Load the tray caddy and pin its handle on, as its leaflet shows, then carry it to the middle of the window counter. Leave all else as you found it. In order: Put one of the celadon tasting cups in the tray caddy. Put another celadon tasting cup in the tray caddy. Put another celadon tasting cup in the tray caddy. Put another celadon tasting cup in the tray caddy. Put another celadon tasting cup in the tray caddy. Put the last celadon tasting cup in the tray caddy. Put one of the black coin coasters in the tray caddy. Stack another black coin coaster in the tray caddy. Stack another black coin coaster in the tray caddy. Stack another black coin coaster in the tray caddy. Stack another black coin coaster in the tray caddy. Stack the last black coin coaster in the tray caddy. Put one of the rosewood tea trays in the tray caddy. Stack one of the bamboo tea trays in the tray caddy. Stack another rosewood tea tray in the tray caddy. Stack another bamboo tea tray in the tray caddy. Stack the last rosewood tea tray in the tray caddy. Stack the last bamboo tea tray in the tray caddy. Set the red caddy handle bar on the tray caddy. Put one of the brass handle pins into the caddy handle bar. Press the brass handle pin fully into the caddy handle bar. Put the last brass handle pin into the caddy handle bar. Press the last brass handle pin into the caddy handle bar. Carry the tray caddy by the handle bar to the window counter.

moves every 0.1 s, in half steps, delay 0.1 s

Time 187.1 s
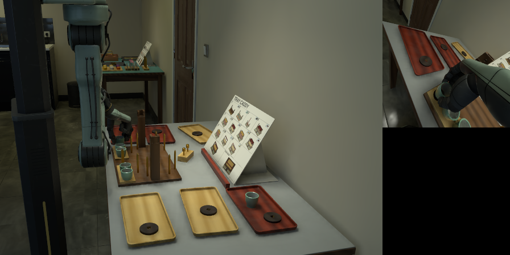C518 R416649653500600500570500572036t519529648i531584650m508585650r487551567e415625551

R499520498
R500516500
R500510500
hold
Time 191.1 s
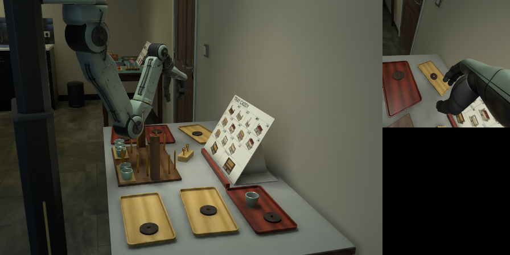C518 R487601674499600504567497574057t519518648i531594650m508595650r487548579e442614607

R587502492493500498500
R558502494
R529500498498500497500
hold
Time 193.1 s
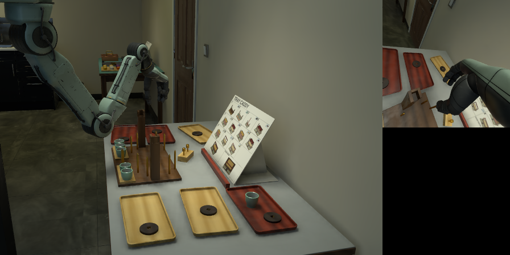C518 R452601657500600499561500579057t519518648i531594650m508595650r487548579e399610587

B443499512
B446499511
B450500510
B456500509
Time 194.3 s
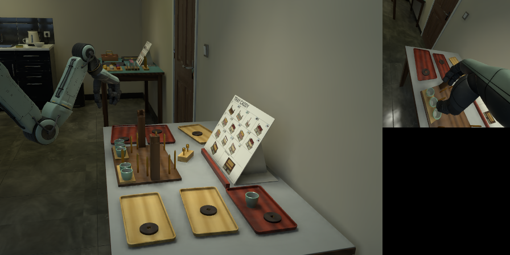C518 R409602640500600499556500583057t519518648i531594650m508595650r487548579e364611569

B515499470
R504500499 B519499462
B522499455
B525499449
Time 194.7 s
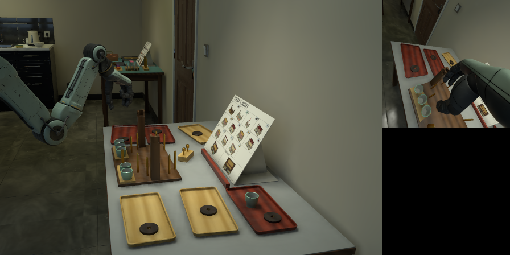C518 R428601633500600499565500576057t519518648i531594650m508595650r487548579e377610567

R502500499 B527499444
R500500497 B529498440
B530498438
B531498438
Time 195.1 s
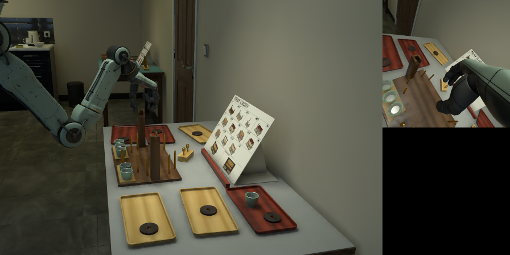C518 R459601616500600499577500563057t519518648i531594650m508595650r487548579e397610560

B531498438
B530498440
B528498444
B525499448
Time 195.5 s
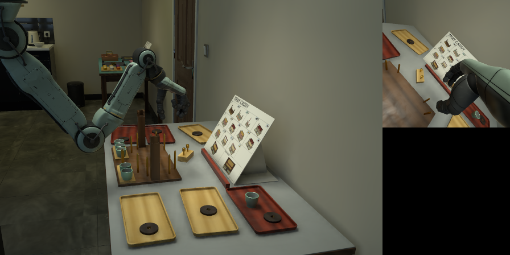C518 R488602593500600499588501547057t519518648i531594650m508595650r487548579e416610549

B522499454
B520499460
B516499467
B511499476
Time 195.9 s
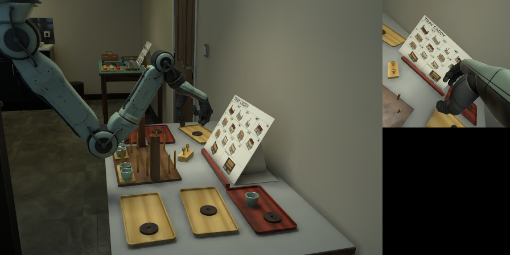C518 R505602573500600500594500535057t519518648i531594650m508595650r487548579e428610541

B507500485
R495498504
hold
hold
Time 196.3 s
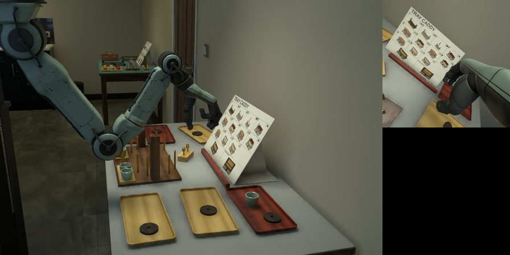C518 R509602568500600500595501532057t519518648i531594650m508595650r487548579e430610539

hold
hold
hold
hold
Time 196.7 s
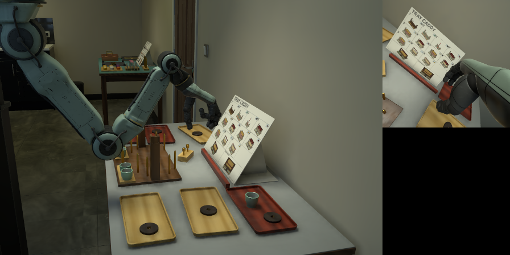C518 R509602567500600500595500532057t519518648i531594650m508595650r487548579e430611539

hold
R521518482
R545536463500502500500
R561550449
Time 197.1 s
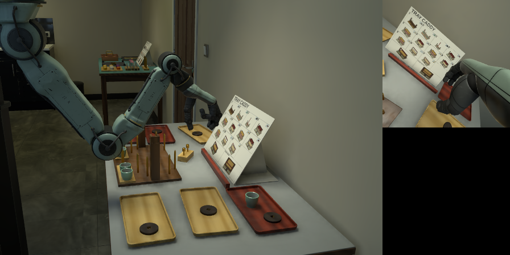C518 R512604565500600499595501531057t519518648i531594650m508595650r487548579e430611536

R570558440
R571560438502502499500
R573560440500504497500
R574560439
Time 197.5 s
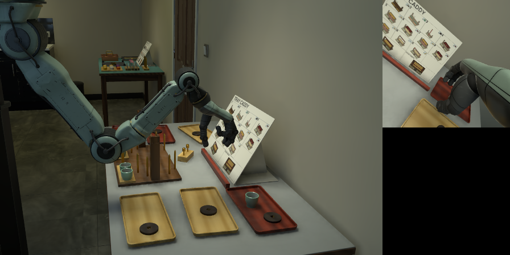C518 R528617552499600500595501530057t519518648i531595650m508595650r487548579e433610530

R573560437500502497500
R573560437500504497500
R573558437
R566554445
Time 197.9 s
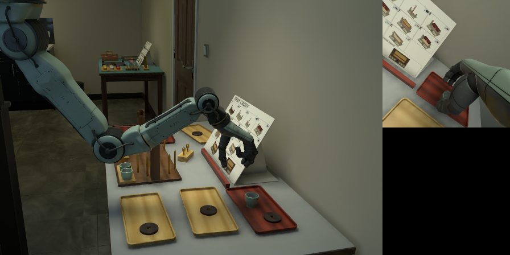C518 R544631538498600500596502528057t519518648i531595650m508595650r487548579e439606524

R555548453499502496500
R534540472
R515534486500502497500
R505518496
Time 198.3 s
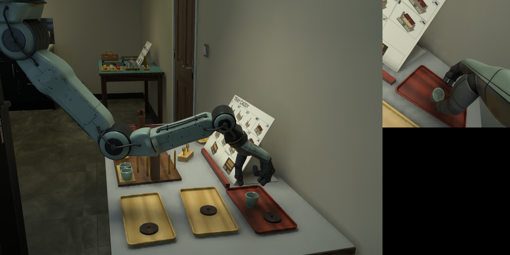C518 R554641530499600500596501527057t519518648i531595650m508595650r487548579e443602521

hold
R500500500
hold
R500504500
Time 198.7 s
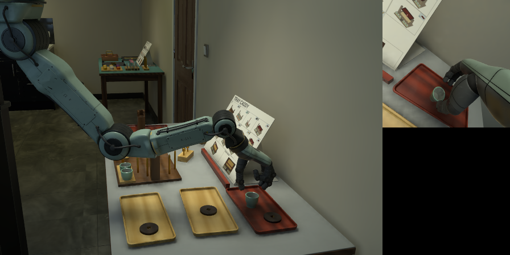C518 R554643530500600500596500527057t519518648i531595650m508595650r487548579e442603521

R501526502
R502548503
R501550502
R502540499
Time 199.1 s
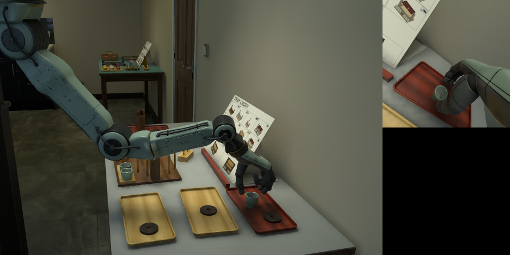C518 R555650530500600500596500527057t519518648i531595650m508595650r487548579e442603521

R500524500500500497500
hold
hold
Rt500502500i500498500m500498500
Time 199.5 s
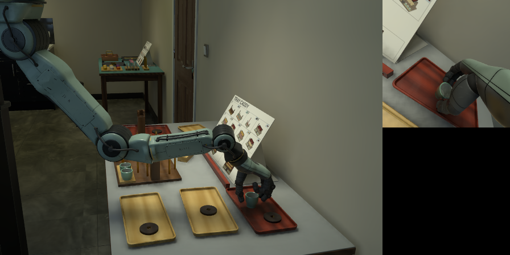C518 R555654530501600500596499527057t519518648i531595650m508595650r487548579e441604521

Rt500505500i500495500m500494500
Rt500509500i500491500m500491500
Rt500511500i500490500m500489500
Rt500510500i500489500m500489500
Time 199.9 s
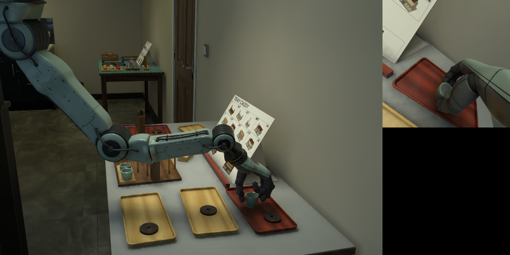C518 R555654530501600500596499527045t519524648i531588650m508588650r487548579e441604521

Rt500508500i500495500m500494500
Rt500501500i499499500m500499499
Rt501508498i499497499m500497498r500500497
Rt501514497i499494498m500494497r500500496
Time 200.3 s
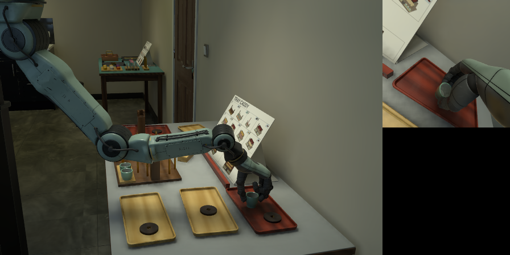C518 R555654530501600500596499527039t519526649i531584650m508584651r487548579e441604521

hold
Rt501516496i499491498m499491497r500500497
Rr500500497
Rt501516497r500500497
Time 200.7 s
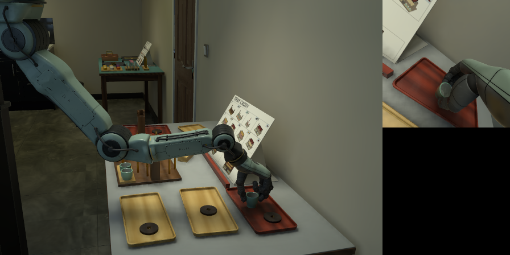C518 R555654530501600500596499527036t519528648i531584650m508583650r487549575e441604521

Rm500492498r500501497
Rr500501497
R500496500
R494476505r500501497
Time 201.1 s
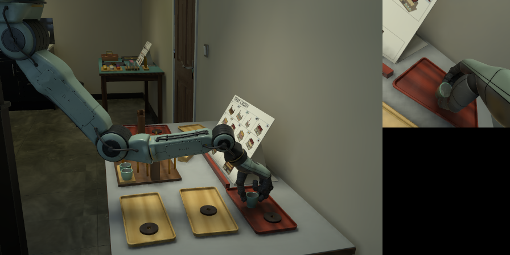C518 R555654530501600500596499527036t519528649i531583650m508583650r487549571e441604521

R484454515
R459454539
R434466562r500502498
R420472576
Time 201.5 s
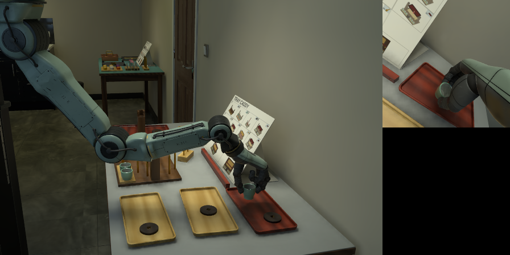C518 R548645536501600500596499527036t519528649i531583650m508583650r487550568e434609524

R418470580
R416472578
R415472580
R414472582
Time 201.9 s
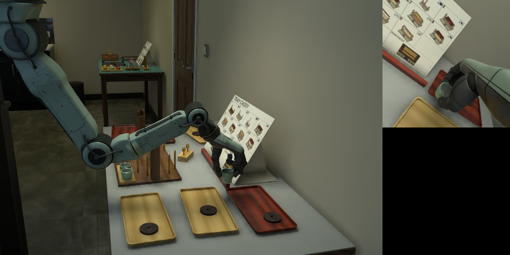C518 R530639554502600500596498527036t519528649i531583650m508583650r487552567e421616531

R414472582
R415472580
R416470578
R416470581
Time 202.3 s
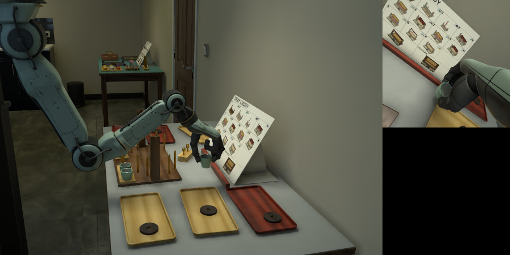C518 R511632572502600500596498527036t519528649i531583650m508583650r487552567e411620536

R416472581
R414474578
R407478573
R400484563
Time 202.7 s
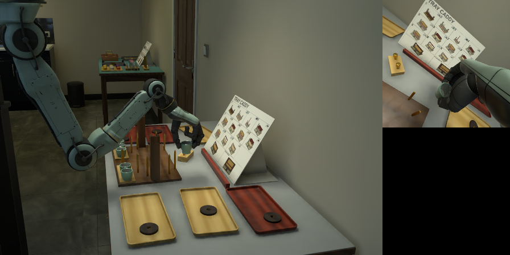C518 R492626589502600500596498527036t519528649i531583650m508583650r487552567e403622541

R392494549
R387506533
R383514518
R382522504
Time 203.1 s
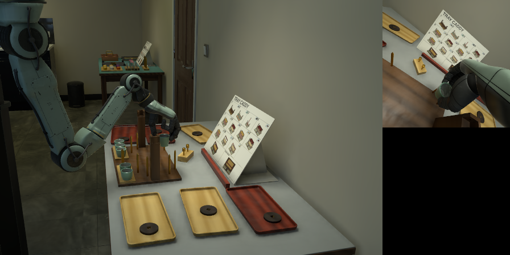C518 R467625598502600500596498527036t519528649i531583650m508583650r487552567e390625538

R384530495
R387532493
R397532493
R425538494
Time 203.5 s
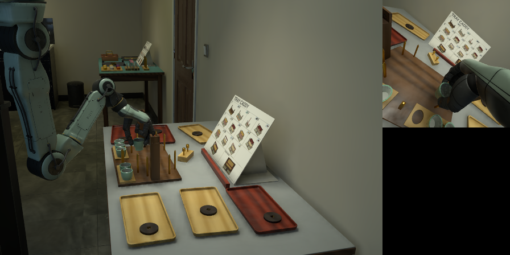C518 R442631598502600500596498527036t519528649i531583650m508583650r487552567e377627524

R454544495
R476546498
R487546500
R494542499
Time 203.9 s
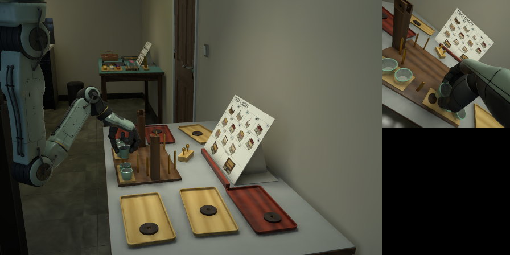C518 R433641597501600500596499527036t519528649i531583650m508583650r487552567e373626515

R500536500
R500522500
hold
hold
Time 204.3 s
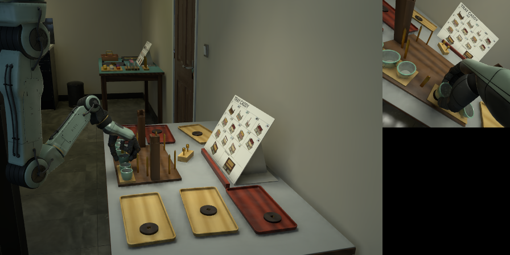C518 R432648597501600500596499527036t519528649i531583650m508583650r487552567e372626513

hold
R500508500
R500518500
R500520500
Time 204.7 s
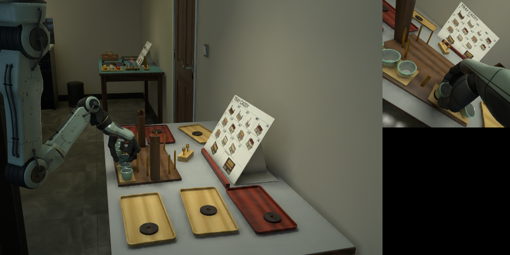C518 R432649597501600500596499527036t519528649i531583650m508583650r487552567e371626512

R500518500
hold
R500502500
hold
